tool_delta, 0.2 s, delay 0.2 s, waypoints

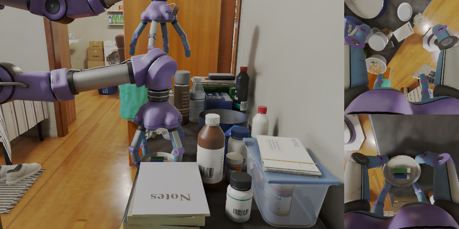R -35 370 738, 0 100 0, 67 0 -74, 103, tips 0 -60 179, 61 0 179, 0 62 179, -61 0 178. L -48 88 1079, 0 100 0, -22 0 -98, 195, tips 0 110 179, 110 0 179, 0 -110 179, -110 0 179. Camera 389, 0 30 95, 100 -1 0

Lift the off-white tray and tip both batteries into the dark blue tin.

R500500498500500500485t500510498i486500497m500485497r513500497
